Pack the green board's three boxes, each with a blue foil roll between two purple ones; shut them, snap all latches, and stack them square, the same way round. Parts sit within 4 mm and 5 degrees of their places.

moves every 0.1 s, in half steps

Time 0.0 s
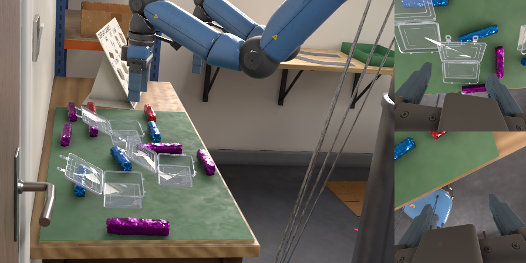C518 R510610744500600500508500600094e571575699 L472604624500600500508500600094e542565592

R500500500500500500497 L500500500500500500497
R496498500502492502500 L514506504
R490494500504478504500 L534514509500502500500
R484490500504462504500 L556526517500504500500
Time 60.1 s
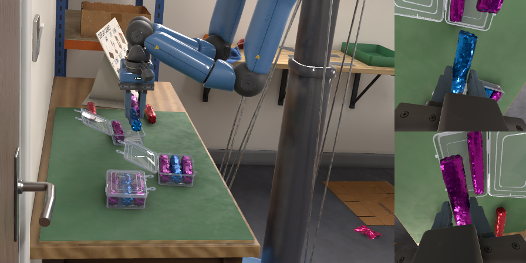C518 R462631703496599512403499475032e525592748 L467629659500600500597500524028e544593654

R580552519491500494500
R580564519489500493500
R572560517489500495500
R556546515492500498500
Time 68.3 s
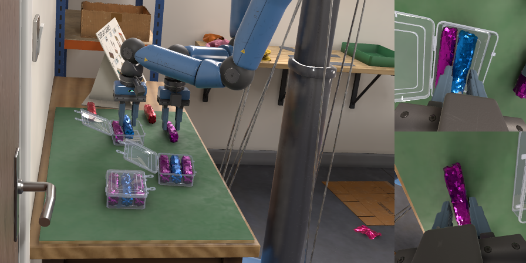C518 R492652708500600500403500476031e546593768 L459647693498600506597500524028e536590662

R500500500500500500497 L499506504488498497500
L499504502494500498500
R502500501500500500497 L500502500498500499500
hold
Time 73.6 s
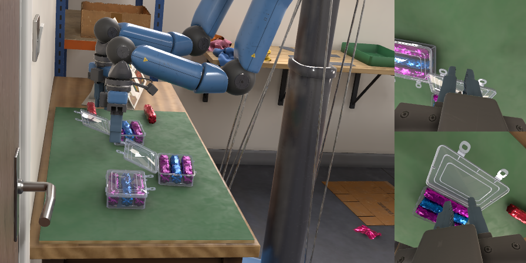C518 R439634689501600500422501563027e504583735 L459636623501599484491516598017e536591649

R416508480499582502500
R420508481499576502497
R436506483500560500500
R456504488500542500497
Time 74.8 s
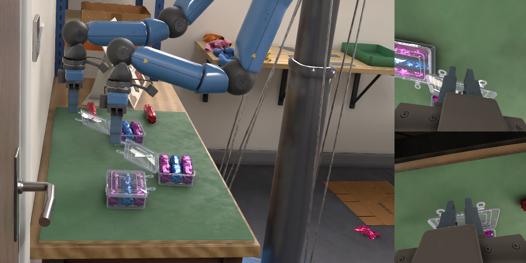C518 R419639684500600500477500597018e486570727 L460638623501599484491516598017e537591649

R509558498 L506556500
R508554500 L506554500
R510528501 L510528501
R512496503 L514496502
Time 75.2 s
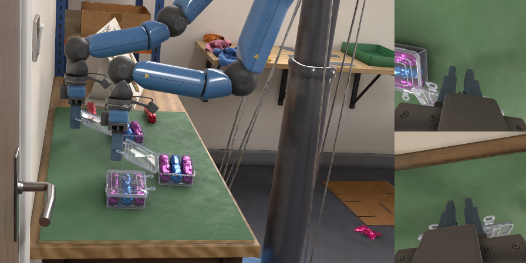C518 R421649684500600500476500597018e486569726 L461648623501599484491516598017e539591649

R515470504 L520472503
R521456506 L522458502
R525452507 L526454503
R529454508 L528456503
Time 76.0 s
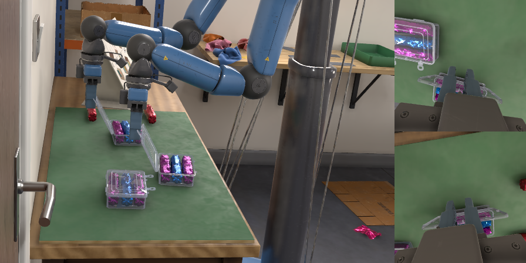C518 R433632687500600500476500597018e499580732 L473632625501599484491516598017e548593651

R541476511 L541476503
R541480509 L542482505
R543486509 L542488505
R544492512 L543494503
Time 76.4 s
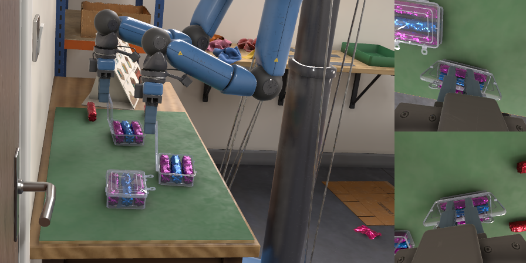C518 R442628689500600500476500597018e506584736 L482628625501599484491516598017e556594653

R550504513 L551502503
R556514515 L559512505
R560526516 L562526506504500499500
R560536514 L562536508510500501500
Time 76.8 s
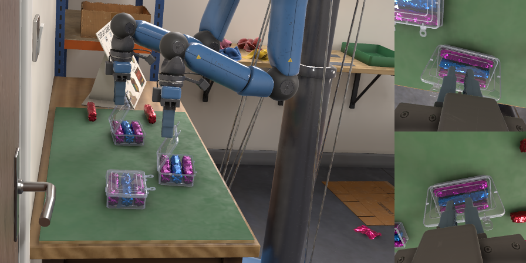C518 R452630692500600500476500597018e515589741 L493630626501599485491515598017e568593656

R553546512 L552546508514500502500
R541552511 L542554507516500502500
R527552507 L529554508515500500500
R517548505 L517546507512500501500
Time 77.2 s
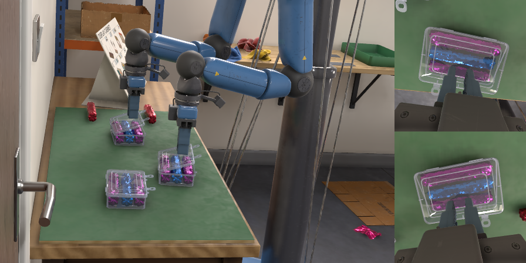C518 R463642695500600500476500597018e524592747 L504642628500600497491503600017e577592661

R510536503 L508534502
R504522501 L504522499
R502510501 L502510501
R500498500 L500498500
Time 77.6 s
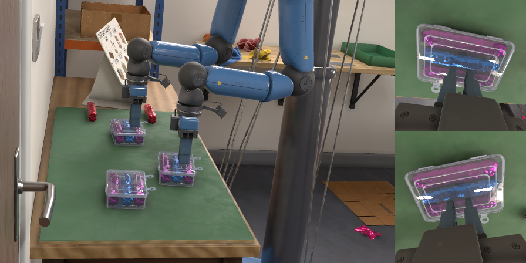C518 R465647695500600500476500597018e525592748 L505647628499600500491500600017e578591662

R500480500 L500474500
R505460503 L500444500
R532466519492500498500 L498412501499502504500
R562482533485500496540 L493392504496508507540
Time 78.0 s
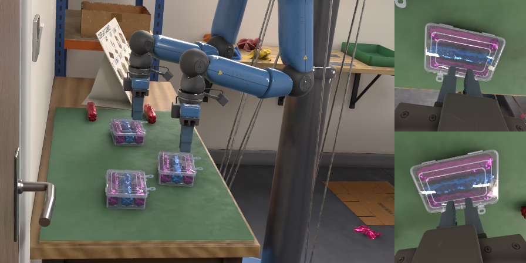C518 R468641697501600497476503597018e528593750 L505636628498600499492500600017e578591662

R561492535485502496540 L475398522493532512540
R545496526488502497540 L453422543491556516540
R522500512494500498540 L439458556493572511540
R504502501498500499527 L435488559493580504538
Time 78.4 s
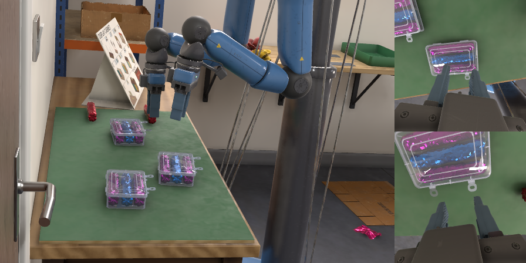C518 R478640703502599488477512597053e538594759 L496619637488599496529507595042e574592658

L432500561493584502500
L434500563494584500500
L437500566492584500500
L437500566491584502500
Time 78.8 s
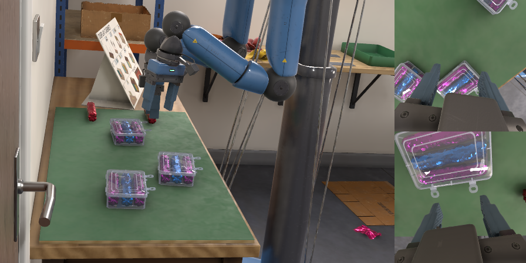C518 R477640702503599488477512597066e538594759 L482619651486599499580512559065e563594654

L437500566493582502500
L437500564492582500500
L438500562492582498500
L438500562492582498500
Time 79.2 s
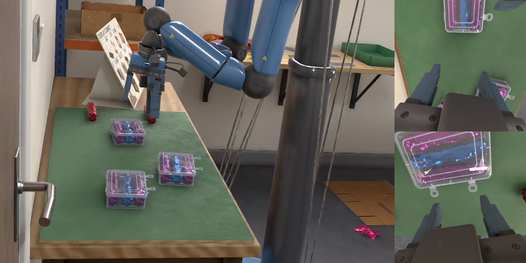C518 R478640702503599488477512597066e538594759 L468619665487599501599514498065e548593655

L438500562492582498500
R502498501 L439498565491584495500
L442498563491584494500
L440500563494584492500
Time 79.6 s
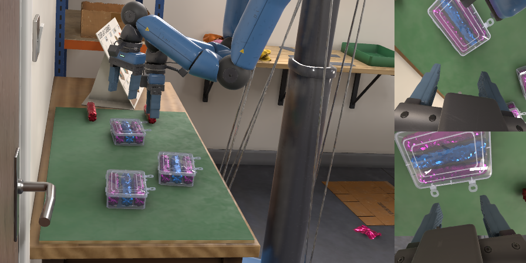C518 R478640702503599488477512597066e538594759 L456619677491600502583509445065e531589660

L440512561494582490500
L443528557495578488500
L457562546496562493500
L471590530500542500500
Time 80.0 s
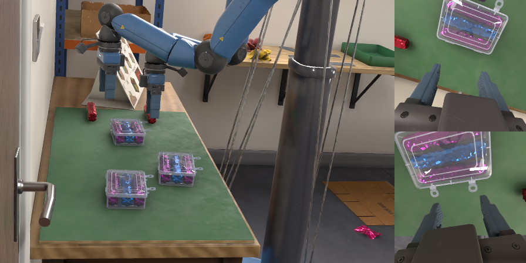C518 R478640702503599488477512597066e538594759 L443624691500600500537500407065e516582667

L486586513501520502500
L498562501
L502532499
R500500500 L502510499
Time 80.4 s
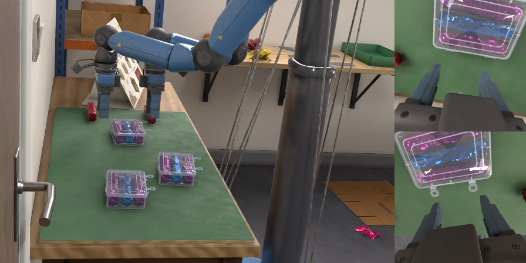C518 R478640702503599488477512597066e538594759 L440640693500600500523500403065e516582668

L500502500500500500500
hold
hold
R503516490500498500500 L509518488500498500500
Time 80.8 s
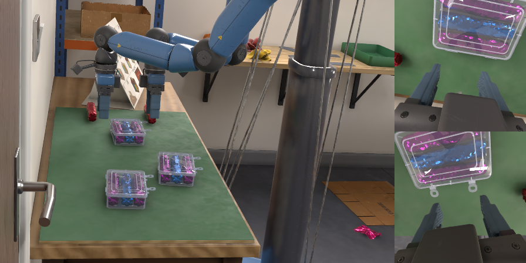C518 R478640702503599488477512597066e538594759 L440641694500600500523500403065e516582668

R505534481 L516536479
R505536481 L515544483500498500500
R501530488 L511542490
R497524495 L507534496
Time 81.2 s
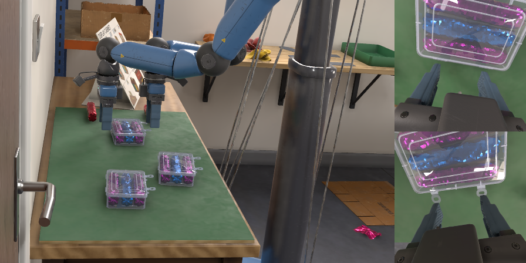C518 R478648699503599488476512596066e537594758 L443650690500600500525500403065e519584666

R496518499 L504520501
R492514498 L503508503
R490512497 L506502502
R490510497
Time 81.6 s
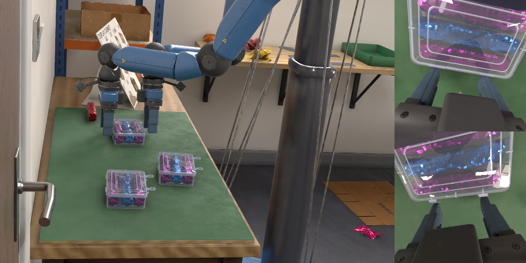C518 R477651698503599488476512596066e536594757 L444652690500600500525500403065e520584666

R492508498 L504500501
R492506498 L506500502
R492504498 L508500502
R490502497
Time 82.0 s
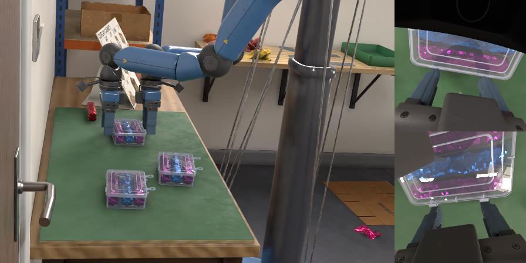C518 R476652698504599488476512596066e535594756 L445652690499600500524500403066e521584666

L506502502
R496500499499500502500 L500502500
R502496501 L496498499
R508476502 L490474497
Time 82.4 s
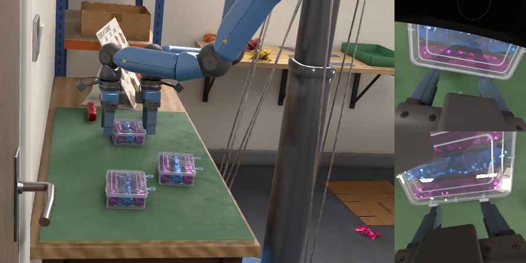C518 R476652698503599488476512596066e535594757 L444652690500600500524500403065e520584666

R511456505500496500500 L493452494500494500500
R505456512499472504500 L519456484500470500500
R495470517498444508500 L547472471500444500500
R489484520499428510500 L564484463500428500500
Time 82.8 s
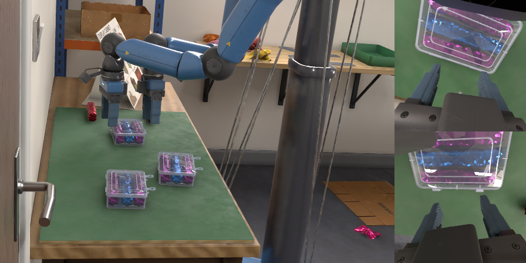C518 R476644701503599488455512588066e537594758 L448644687500600500546500411065e525587664

R486492521499420510500 L571494459500420500500
R488496524497418510500 L573498459500418500500
R488498524497416510500 L573498459501416498500
R486498523499416510500 L570498461501416498500
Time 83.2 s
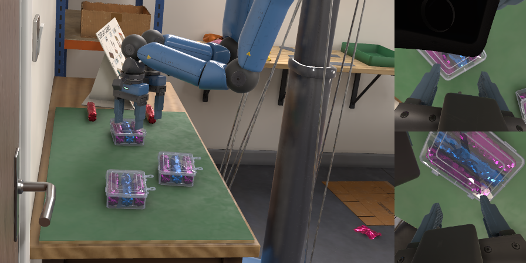C518 R474643706503599488411508545066e537594758 L464642678499600500589501455065e541592658

R487496519499418512500 L569498465500416500500
R489496510499418512500 L569498473500416500500
R492496498499416510500 L566498485501418498500
R494496482499416510500 L564498501501416498500
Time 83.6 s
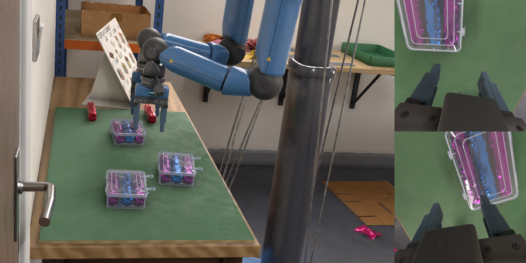C518 R471642708502599488402500482066e536594758 L479642672499600500598501518065e557594654

R496498468497418512500 L560498516499416498500
R499498458497418512500 L557498526499418498500
R501496451499416510500 L555498533500416500500
R502496447499416510500 L557498536500416500500
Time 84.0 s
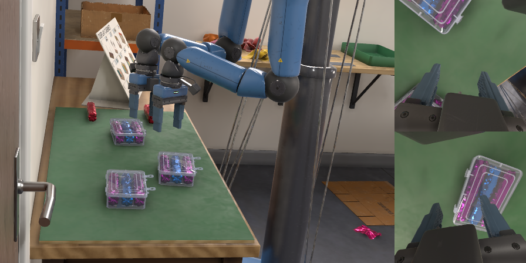C518 R471641699501599488432492427066e532593755 L492641677500600499568501574065e567593651

R502496447497418510500 L557496534502416501500
R501496449497420510500 L555496533502418501500
R500496452499424510500 L551498532501422498500
R502498463500440508500 L540498527501438498500
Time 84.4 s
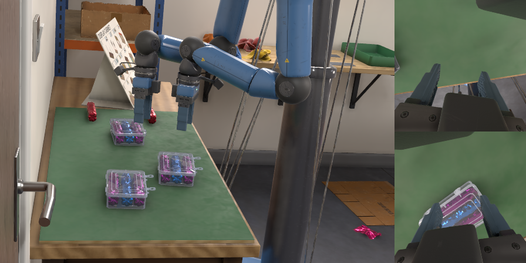C518 R471641687501599489488489401066e527592749 L505641684500600499512501599065e573592645

R501498473498458506500 L528498518502456501500
R499498487497478503500 L514500510502478501500
L505500503501494498500
R500500500500500500500
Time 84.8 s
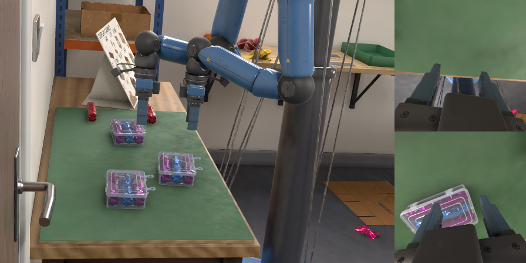C518 R471640684501599488508488401066e526592747 L508640687500600500492500600065e575592643

hold
hold
B500505500
B500514500
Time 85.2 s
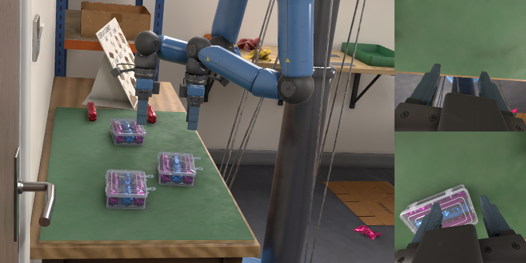C518 R471640684501599488508488401066e526592747 L509640687500600500492500600065e575592642

B500524499
B500533499
B500540500
B500546500
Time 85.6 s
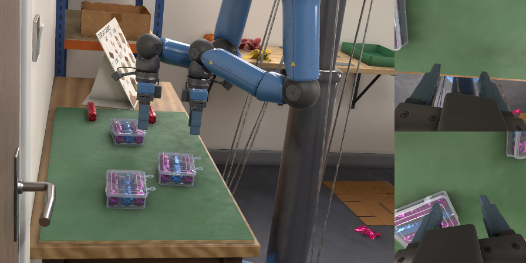C518 R473640673501599488508488401066e529592733 L511640676500600499492501600065e577592629

B500550500
B500552499
B500552499
B500550499
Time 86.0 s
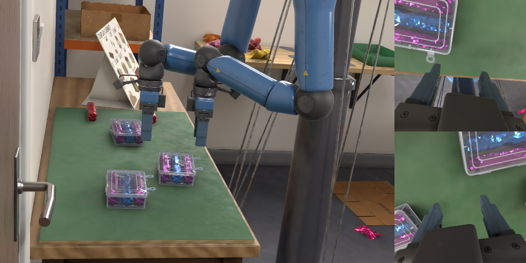C518 R478640647501599488508488401066e534592711 L516640650500600500492500600065e581592606

B500548500
B500543500
B500537500
B500528499
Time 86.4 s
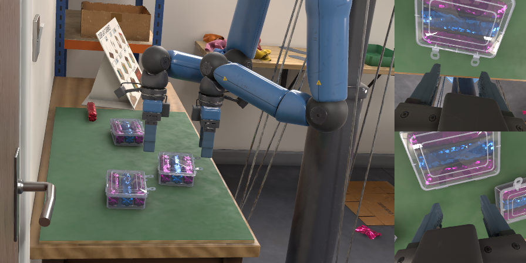C518 R482640628501599488508488401066e537592691 L519640631500600500492500600065e585592587

B500519499
B500510500
hold
hold
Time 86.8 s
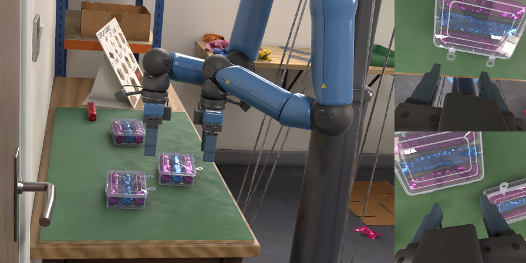C518 R483640623501599488508488401066e538592686 L520640625500600500492500600065e586592582

hold
hold
hold
hold
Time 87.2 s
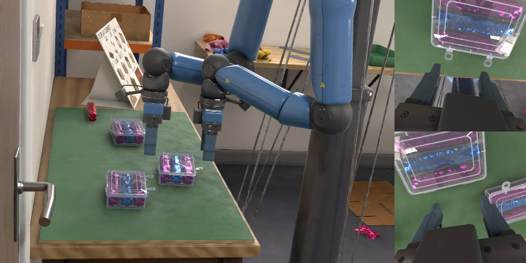C518 R482640623501599488508488401066e538592686 L520640626500600500492500600065e586592582

hold
hold
hold
R503518511 L499516512
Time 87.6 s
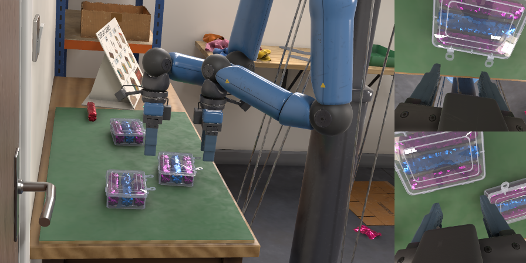C518 R483640623501599488508488401066e538592686 L520640626500600500492500600065e586592582

R505538520 L497534520
R508546519 L496536515
R507542512 L496530509
R505532505 L497524505
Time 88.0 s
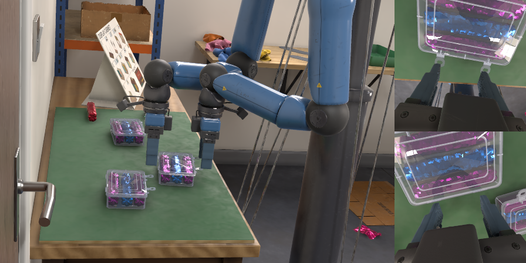C518 R484648626501599488508488401066e541593689 L519647629500600500492500600065e584592583

R504520501 L495518503
R504510499 L492514500
R504502501 L492514498
R506500502 L492512498
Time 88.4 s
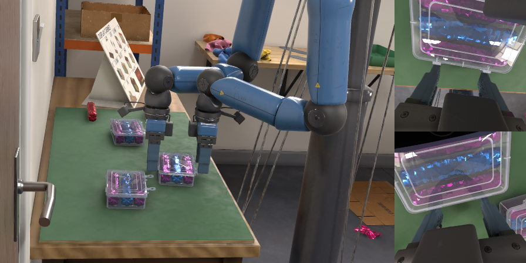C518 R485652627501599488508488401066e542593690 L518651629500600500492500600066e583592583

R506500502 L494512498
R506500500 L492512498
R508500500 L488512499
R508502500
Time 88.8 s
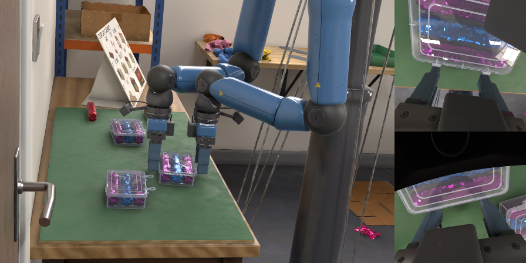C518 R485652627499599488508488401066e542593690 L517651629501600500492500600065e583592584

hold
R502502501 L494512498
R496498499 L500508500
R492480500 L504488499
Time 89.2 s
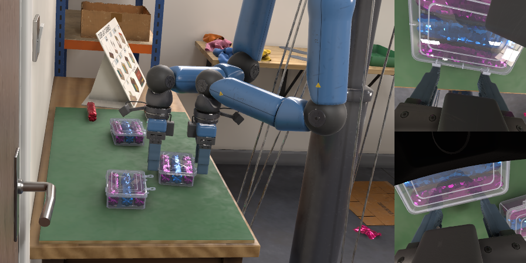C518 R485652627500599488508488401066e542593690 L517651629500600501492499600065e583593584

R485458494 L505462495
R473456468498498499500 L491456473502498501500
R460464440496498499478 L469464444504496501500
R449478417494496498500 L454478422506496502500
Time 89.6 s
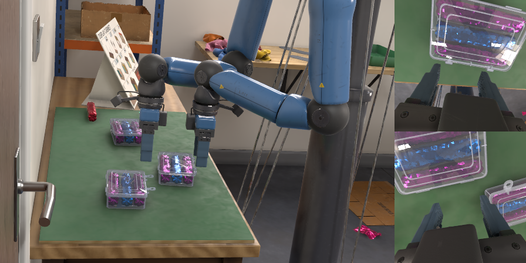C518 R479644620501599486509486401066e535591684 L515643623500600502491498600065e585592585

R440488404492496498500 L443490409506496502500
R437492401492496500500 L440494406506496500500
R435492400492496500500 L440494406506496500500
R438492403492496500500 L443494409506496502500
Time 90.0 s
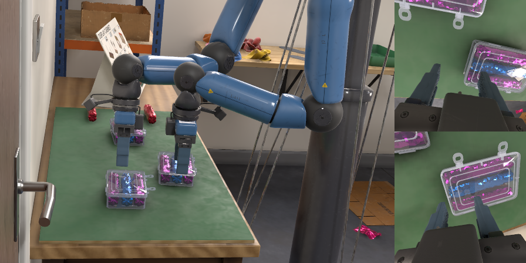C518 R465642598503598481512481403044e519582667 L502642603500600508488492599065e581593591

R445492411492496500500 L448494414506496502500
R457494429494496500500 L458494433504498501500
R469496451496498501500 L471496453501498502500
R486498476 L486498476
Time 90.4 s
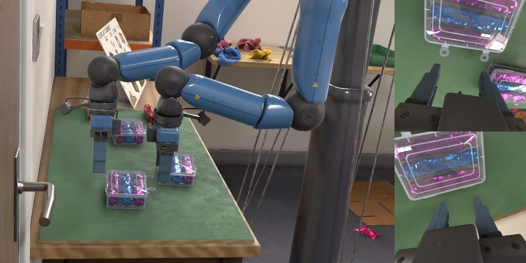C518 R455641582504597477514477404044e507569653 L493641588499599512485488598065e572594593

R497498495498500501500
hold
hold
hold
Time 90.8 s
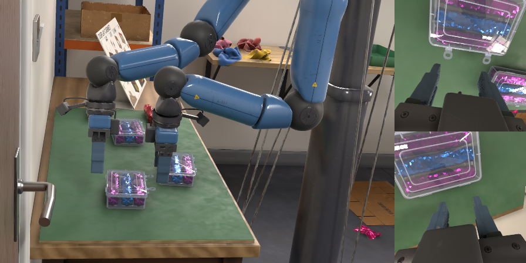C518 R455640582503597476514476404044e507568652 L492640587498599512485488598065e572594593

hold
hold
R500502500
hold
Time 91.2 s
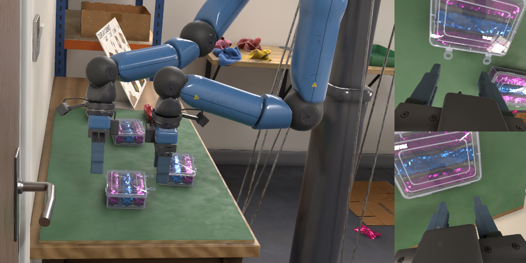C518 R455641581503597476514476404044e507568652 L492640587498599512485488598065e572594592

hold
hold
R499518510 L495516511
R501538521 L491534520
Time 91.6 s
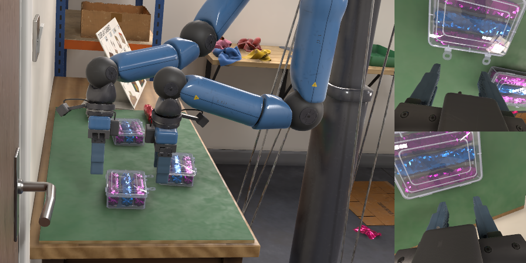C518 R455642582503597476514476404044e507569653 L492642588498599512485488598065e571594592

R503544521500502500500 L492536516501502498500
R505542514 L493530511
R505532505 L495524505
R504520501 L496518501
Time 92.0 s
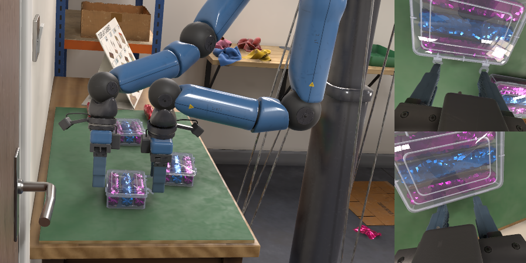C518 R456651586503597476513476404044e507569654 L490648591499599512486488598066e570594592

R504508501 L494514498
R504502501 L492514498
R504500501 L492510500
R506500502 L492508500
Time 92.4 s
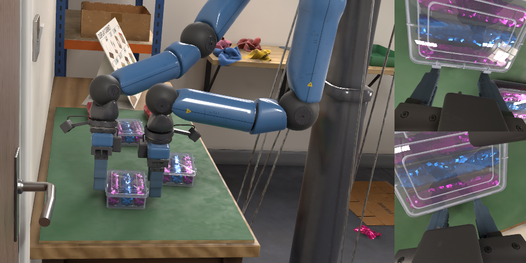C518 R456652586503597476514476404044e507570654 L489652590499599512486488598065e569594592

R508500500 L490506497
R508500500 L488504497
L486504498
R508502500 L486502498
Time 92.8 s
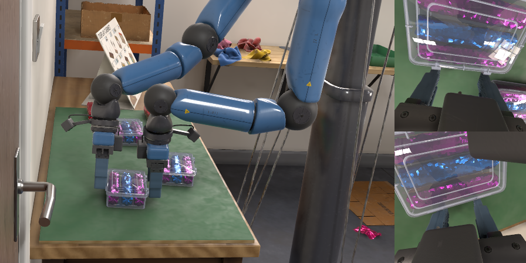C518 R457652586502597476514476404044e508570654 L489652590500599512486488598065e568594592

R508486500 L488484499
R510466503 L491464502
R517450513 L499444510
R526442526 L508436523
